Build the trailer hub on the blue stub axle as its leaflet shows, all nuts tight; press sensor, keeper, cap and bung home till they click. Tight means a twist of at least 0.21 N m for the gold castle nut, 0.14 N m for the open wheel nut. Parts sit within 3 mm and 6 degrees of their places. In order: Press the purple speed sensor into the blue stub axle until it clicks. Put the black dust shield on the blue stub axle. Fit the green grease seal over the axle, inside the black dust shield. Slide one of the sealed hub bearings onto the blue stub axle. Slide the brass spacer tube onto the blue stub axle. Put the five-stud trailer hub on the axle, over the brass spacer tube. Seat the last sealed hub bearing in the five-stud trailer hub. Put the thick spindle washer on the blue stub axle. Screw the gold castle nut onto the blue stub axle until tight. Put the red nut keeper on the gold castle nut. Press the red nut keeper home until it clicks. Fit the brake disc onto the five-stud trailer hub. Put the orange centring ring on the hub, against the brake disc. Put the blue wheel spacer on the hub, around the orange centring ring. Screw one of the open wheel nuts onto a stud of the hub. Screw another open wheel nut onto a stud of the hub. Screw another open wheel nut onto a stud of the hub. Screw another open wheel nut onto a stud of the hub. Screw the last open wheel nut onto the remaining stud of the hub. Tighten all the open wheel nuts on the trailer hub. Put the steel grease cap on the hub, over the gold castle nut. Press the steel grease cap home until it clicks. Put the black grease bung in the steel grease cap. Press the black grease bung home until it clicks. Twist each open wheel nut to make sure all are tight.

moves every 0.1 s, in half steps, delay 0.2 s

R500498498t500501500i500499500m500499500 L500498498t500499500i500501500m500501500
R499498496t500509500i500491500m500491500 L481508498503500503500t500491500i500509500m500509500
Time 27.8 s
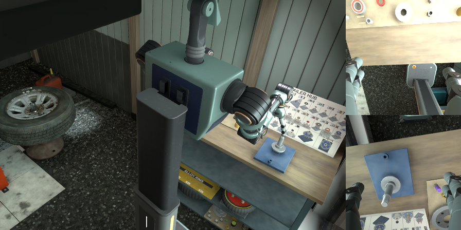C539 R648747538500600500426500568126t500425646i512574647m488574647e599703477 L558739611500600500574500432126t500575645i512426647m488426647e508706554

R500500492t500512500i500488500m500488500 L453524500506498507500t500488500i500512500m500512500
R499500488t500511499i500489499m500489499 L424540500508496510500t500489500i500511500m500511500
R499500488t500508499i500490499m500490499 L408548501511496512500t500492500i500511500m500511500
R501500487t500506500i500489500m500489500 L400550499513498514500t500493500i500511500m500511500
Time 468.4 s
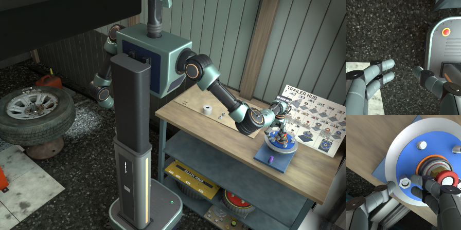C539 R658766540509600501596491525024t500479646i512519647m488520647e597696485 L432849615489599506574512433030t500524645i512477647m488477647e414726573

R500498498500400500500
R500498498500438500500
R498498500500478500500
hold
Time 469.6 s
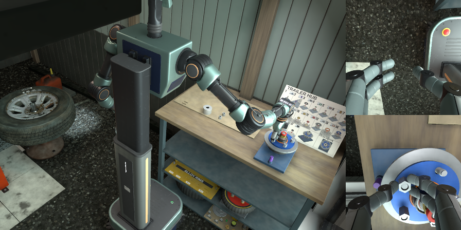C539 R659768540505600507554491583013t500485646i512514647m488516647e597695484 L432849615489599506574512433030t500524645i512477647m488477647e413726573

R497498503500588500500t500506497i500494497m500490497
R497498503500606500500m500492497
R496498501500612500500t500507498m500492498
R498498500500616500500t500507497
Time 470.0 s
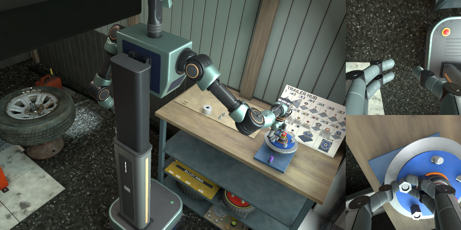C539 R658768540508600504585491552010t500486645i512512647m488515647e596696484 L432849615489599506574512433030t500524645i512477647m488477647e413726573

R498498500498618500500t500508497i500494498
R498498500498618500500t500509496i500493497m500491497
R498498500500622500500i500492497
R500498500500618500500t500510496
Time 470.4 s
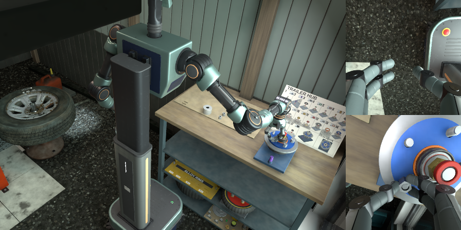C539 R658768541508600497595491471010t500486645i512512647m488514647e596700488 L432849615489599506574512433030t500524645i512477647m488477647e413726573

R500498500500618500500
R498498498500586500500
R498498498500540500500
hold
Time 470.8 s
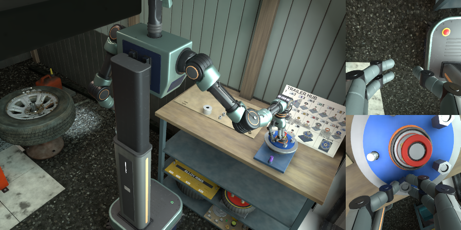C539 R659768541503600492542492410009t500487645i512512646m488514647e596704494 L432849615489599506574512433030t500524645i512477647m488477647e414726573

hold
R498498490500484498500
R501498484500466498500
R507496474500454500500
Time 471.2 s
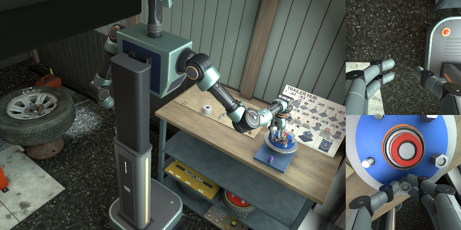C539 R659768541502600492535492407009t500486645i512512646m488514647e596704495 L432849615489599506574512433030t500524645i512477647m488477647e414726573

R513498466500444500500
R519498463500436500500
R523498466500432500500
R530498469498430500500
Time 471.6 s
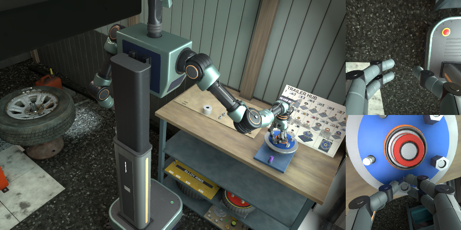C539 R661768537505600494564492424009t500486645i512511646m488513646e597701491 L432849615490599506574512433030t500524645i512477647m488477647e413726573

R533498474500430498500
R535498480500434498500
R533498485500438498500
R528498490500448498500
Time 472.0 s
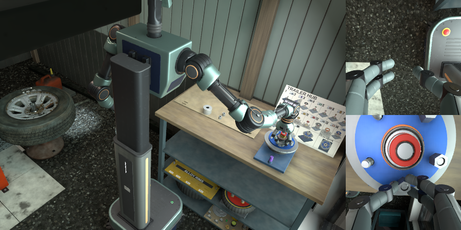C539 R667768532507600497593492463009t500486645i512511646m488513646e598698489 L431849615490599506574512433030t500524645i512477647m488477647e413726573

R525498493500456498500
R515498495500474498500
hold
hold
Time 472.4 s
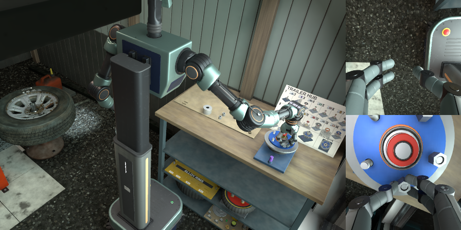C539 R672768530508600499600492496009t500486645i512511646m488513646e599698491 L432849615490599506574512433030t500524645i512477647m488477647e414726573

Rt500508497i500496498m500495498
Rt500503499i500499499m500498499
Rt500499500i500501500m500501500
Rt500498500i500502500m500502500
Rt500497500i500504500m500504500
Rt500497500i500505500m500505500
R500496498t500492499i500512500m500509500
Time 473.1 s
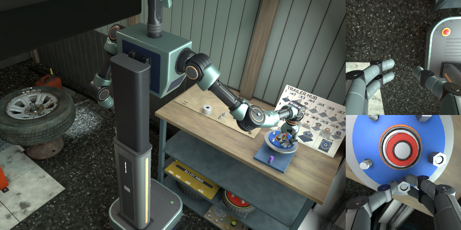C539 R673768530509600499600491498013t500483646i512512646m488514646e599698491 L432849615490599506574512433030t500524645i512477647m488477647e413726573

Rt500492499i500510500m500507500
Rt500495499i500506500
Rt500499500
hold
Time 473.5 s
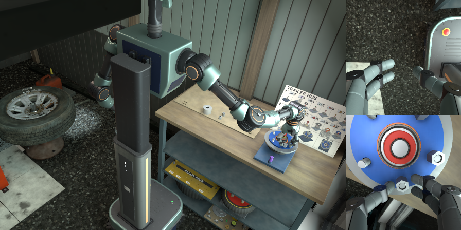C539 R673768530509600499600491498029t500476645i512522646m488521646e600697491 L432849615489599506574512433030t500524645i512477647m488477647e414726573

hold
R498492500
R496466501t500501500
R493436504
R485418514
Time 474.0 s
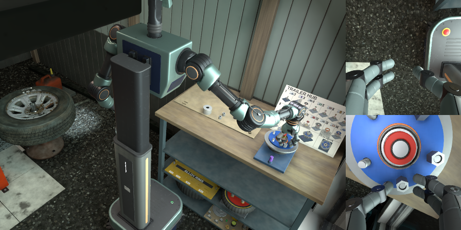C539 R673768530509600499600491498032t500475645i512523646m488523646e600697491 L432849615489599506574512433030t500524645i512477647m488477647e414726573

R476420530500496502500
R465456545498476502500
R457496556497452503500
R448522571497440503500
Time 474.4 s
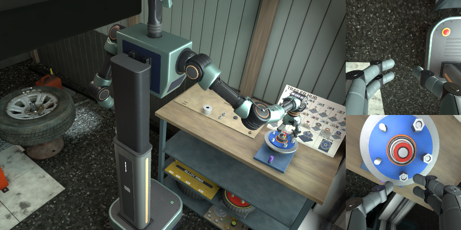C539 R671754533509600499600491499031t500476645i512523646m488523646e602689486 L432849615489599506574512433030t500524645i512477647m488477647e414726573

R442530582498440500500
R439532587498440500500
R436532590498440500500
R437530587498440502500
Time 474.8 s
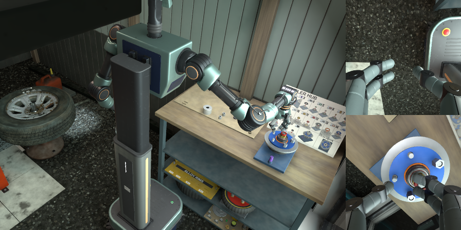C539 R661756547508600500593493537031t500476645i512523646m488523646e599698491 L432849615489599506574512433030t500524645i512477647m488477647e413726573

R437530587498442502500
R439530585498442500500
R437532587498440500500
R437532587498440500500
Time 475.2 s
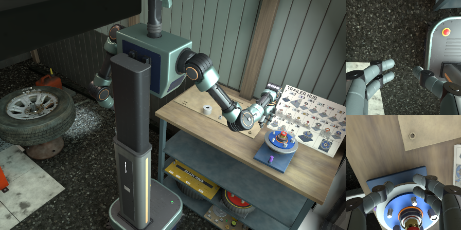C539 R648763566506600502569495572031t500476645i512523646m488523646e592713506 L432849615489599506574512433030t500524645i512477647m488477647e414726573

R437532587498440500500
R437532587498438500500
R439532585496440501500
R437532585498440500500
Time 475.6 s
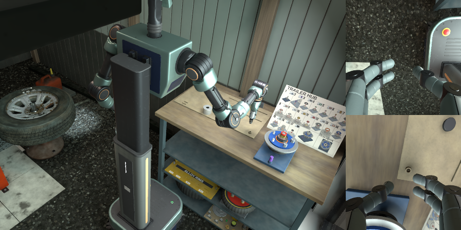C539 R635770585504600503532496595031t500476645i512523646m488523646e581723523 L432849615489599506574512433030t500524645i512477647m488477647e414726573

R437530587498440500500
R437530585498440502500
R439530585498440502500
R439532585498440500500
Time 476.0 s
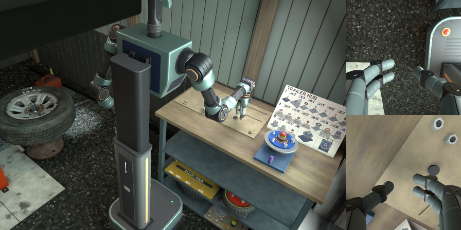C539 R623777603502600502489499599031t500476645i512523646m488523646e570726541 L432849615489599506574512433030t500524645i512477647m488477647e414726573

R440530583498442500500
R448526571500450500500
R460520554500460500500
R479510527500478500500
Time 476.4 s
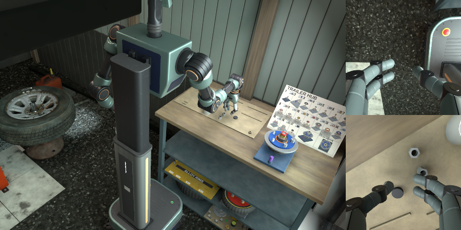C539 R610784621500600500448500585031t500476645i512523646m488523646e562723557 L432849615490599506574512433030t500524645i512477647m488477647e414726573

R494500510
hold
hold
hold
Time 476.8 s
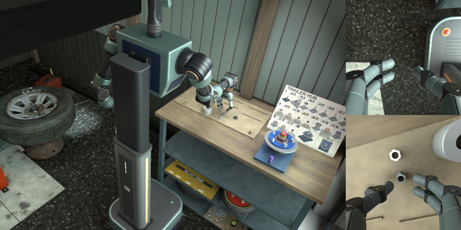C539 R605787629500600500433500574031t500476645i512523646m488523646e560720563 L431849615490599506574512433030t500524645i512477647m488477647e413726573

hold
R501500496
hold
R501500496
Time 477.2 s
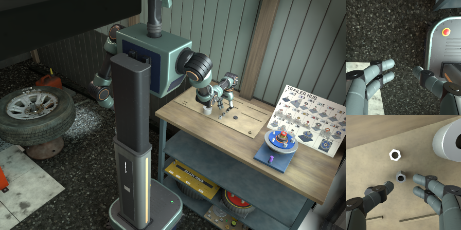C539 R605787629500600500433500574031t500476645i512523646m488523646e560720563 L431849615490599506574512433030t500524645i512477647m488477647e413726573

hold
hold
R503514493500502500500
R506530490
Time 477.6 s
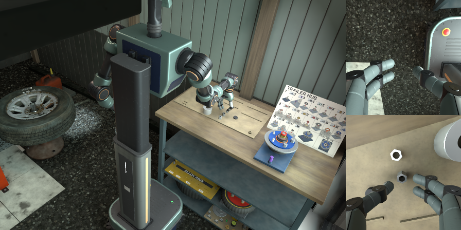C539 R605787629500600500433500574031t500476645i512523646m488523646e561720563 L431849615490599506574512433030t500524645i512477647m488477647e413726573

R506536490
R503532495
R500518498
R500504498
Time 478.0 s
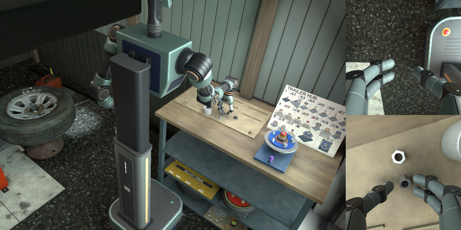C539 R606794627500600500434500575031t500476645i512523646m488523646e562720563 L431849615490599506574512433030t500524645i512477647m488477647e413726573

hold
hold
Rt500503500i500497500m500496500
Rt500504500i500496500m500495500
Rt500504500
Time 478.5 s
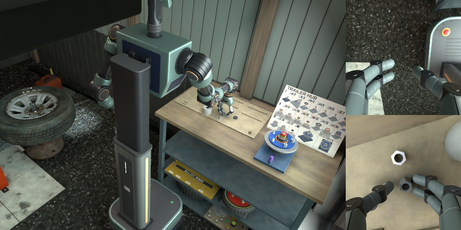C539 R606795627500600500434500575031t500476645i512523646m488523646e562720563 L431849615490599506574512433030t500524645i512477647m488477647e413726573

Rt500504500i500496500m500495500
Rt500504500i500496500m500495500
Rt500504500i500496500m500495500
Rt500504500i500496500m500495500
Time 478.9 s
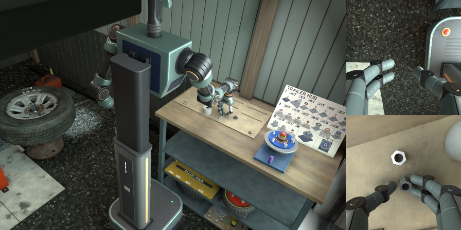C539 R606795627500600500434500575020t500481645i512519646m488518647e562720563 L431849615490599506574512433030t500524645i512477647m488477647e413726573

Rt500504500i500496500m500495500
Rt500499500i500496500m500499500
Rt500501500i500501500m500499499
Rt500504499i500499500m500497499
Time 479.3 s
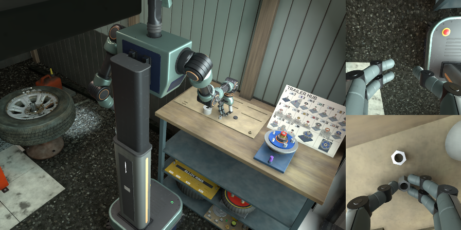C539 R606795627500600500434500575013t500484645i512515646m488514647e562720563 L431849615490599506574512433030t500524645i512477647m488477647e413726573

Rt500508497i500497498m500494498
Rm500495498
Rt500505498i500495498m500495498
hold
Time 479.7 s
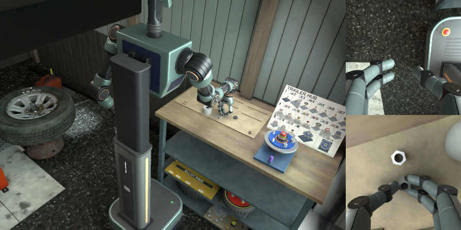C539 R606795627500600500434500575011t500485645i512515646m488513647e562720563 L431849615490599506574512433030t500524645i512477647m488477647e413726573

hold
R500468498
R503438493
R514426472500496500500
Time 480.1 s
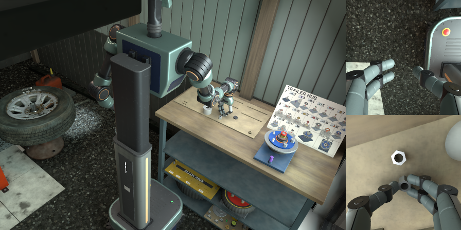C539 R606795627500600500434500575011t500485645i512515646m488512646e562720563 L431849615490599506574512433030t500524645i512477647m488477647e413726573

R531438444500490500500t500506498i500495499
R547452422500486500500i500494498m500494498
R555466412500484500500t500507497
R556474408500482500500
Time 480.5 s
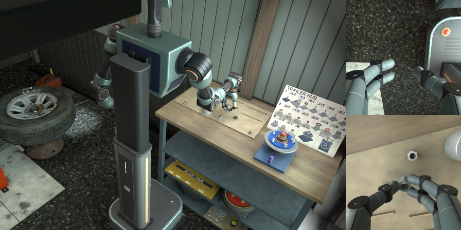C539 R611781620501600501430500572011t500485645i512514646m488512646e562723557 L431849615490599506574512433030t500524645i512477647m488477647e413726573

R556474408498482500500t500506498m500495499
R554474410498482500500t500505499i500496499m500496499
R556474410500484500500
R555474406500484502500
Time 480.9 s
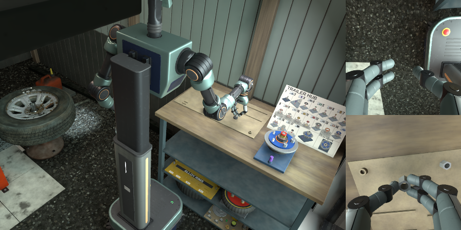C539 R622775601501600500422500563011t500485645i512514646m488512647e570726542 L432849615490599506574512433030t500524645i512477647m488477647e413726573

R556474408500482500500t500505498
R556472408500482500500
R556474408500482500500
R554472409498484500500
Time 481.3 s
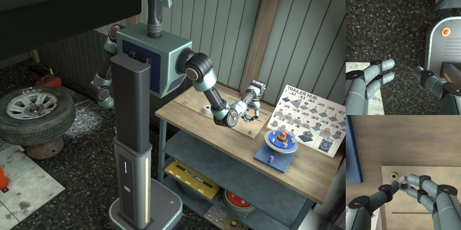C539 R634770582500600500415500552011t500485645i512514646m488512647e581723524 L432849615490599506574512433030t500524645i512477647m488477647e413726573

R556472408498484500500
R556472408500484500500
R554474410500482500500
R554474410500482500500
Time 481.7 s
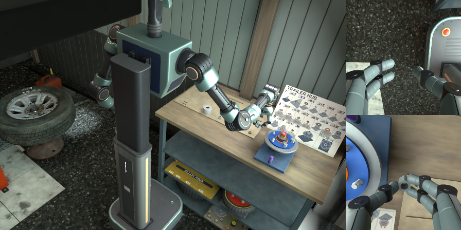C539 R646765563500600500409500541011t500485645i512514646m488512647e591714507 L432849615489599506574512433030t500524645i512477647m488477647e414726573

R553476413500484500500
R540490430500486500500
R525504454500488498500
R511506477
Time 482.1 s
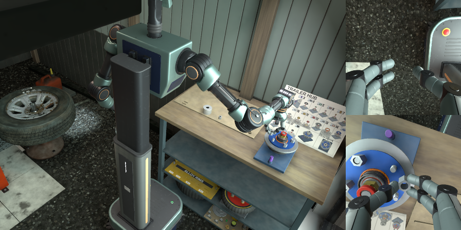C539 R658760544500600500404500530011t500485645i512514646m488512647e598700492 L432849615489599506574512433030t500524645i512477647m488477647e414726573

R503500493500498500500
hold
hold
R496498501
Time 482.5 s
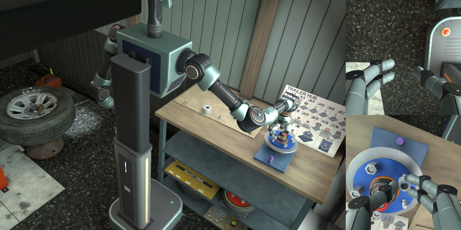C539 R660762540500600500403500525011t500485645i512514646m488512647e599697489 L432849615489599506574512433030t500524645i512477647m488477647e413726573

hold
R494498501
R495498503
hold
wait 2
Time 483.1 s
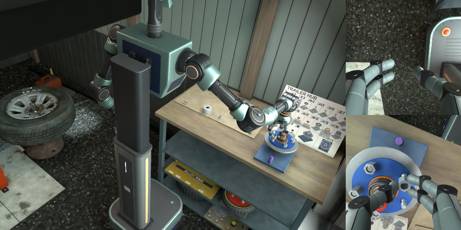C539 R660762540500600500403500525011t500485645i512514646m488512647e599697489 L432849615489599506574512433030t500524645i512477647m488477647e414726573

R498506500502500500500
R498516500
R496524501502500500500
R498522500
R498514498
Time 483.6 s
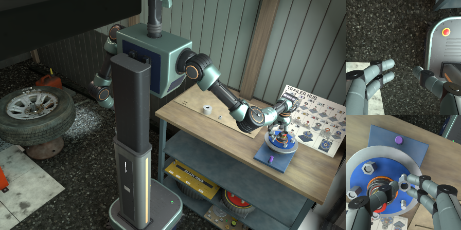C539 R660764540500600501403499525011t500485645i512514646m488512647e598698490 L432849615489599506574512433030t500524645i512477647m488477647e414726573

R498504500
hold
Rt500506498i500494498
R498500500500504502500t500509496i500493497m500494498
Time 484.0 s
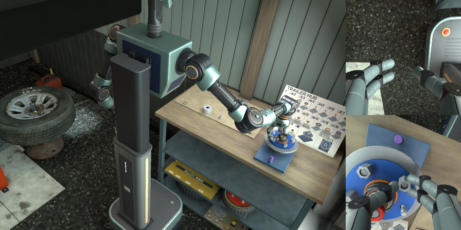C539 R660767540500600501403500525011t500485645i512514646m488512647e598700491 L432849615489599506574512433030t500524645i512477647m488477647e414726573

R500500498502528510500t500510496i500492497
R501498496503556516500m500493497
R499498496504584511500
R497498497501602504500t500507498i500494498m500495498
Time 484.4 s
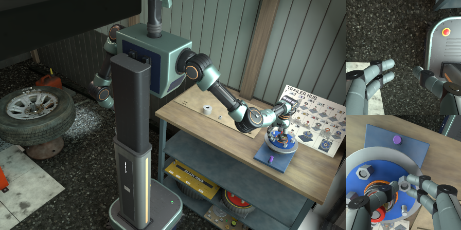C539 R660767540497600502405497532010t500486645i512514646m488512646e598700492 L432849615490599506574512433030t500524645i512477647m488477647e414726573

R495498495500610500500t500506498
R495498495500612500500
R493498497500608500500i500494498m500494498
R493498497500608500500t500507497m500493497
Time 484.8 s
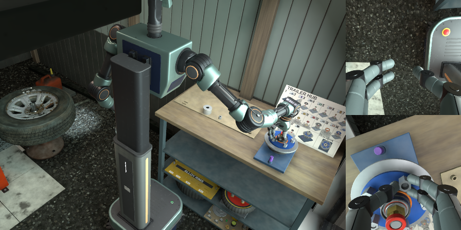C539 R660767540496600507448492585010t500486645i512514646m488512646e598698489 L432849615489599506574512433030t500524645i512477647m488477647e414726573

R494498499500610500500t500509497i500492498m500492497
R494498499502608500500t500509496i500492497m500491497
R494498501502608500500
R494498501500610500500t500506498i500494498m500494498
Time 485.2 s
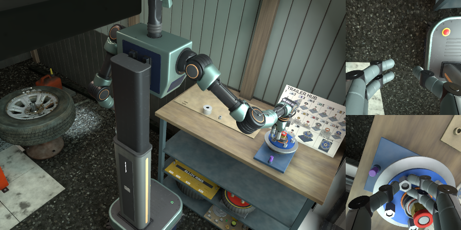C539 R659767539502600508524492597010t500487645i512515646m488512646e597695485 L432849615489599506574512433030t500524645i512477647m488477647e413726573

R495498503500610500500m500493498
R497498503500610500500
R497498503500614500500t500506498m500494498
R497498505500618500500
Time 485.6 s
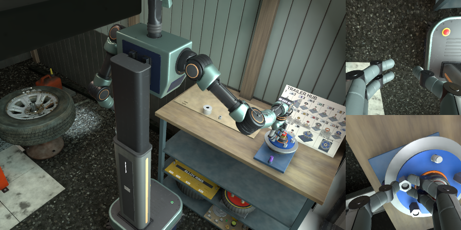C539 R659767540508600504585491552010t500487645i512515647m488512647e597695484 L432849615489599506574512433030t500524645i512477647m488477647e413726573

R499498504500620500500
R499498504500620500500
R501498504500622498500
R501498504500620498500
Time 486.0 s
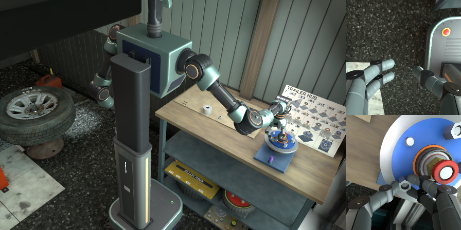C539 R659767540508600497596492473010t500486645i512514647m488512647e596700488 L432849615489599506574512433030t500524645i512477647m488477647e413726573

R502498502500620500500
R502500502500620500500t500507497m500493497
R502498502500620498500m500494497
R504498499500620498500
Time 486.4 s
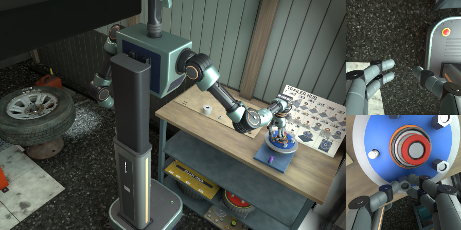C539 R659767541503600492541492409010t500486645i512514646m488512647e597703494 L432849615489599506574512433030t500524645i512477647m488477647e413726573

R503498497500610500500t500508497i500493497m500493497
R502498498500572500500t500509497m500492497
Rt500509496i500492497
R500498498500506498500
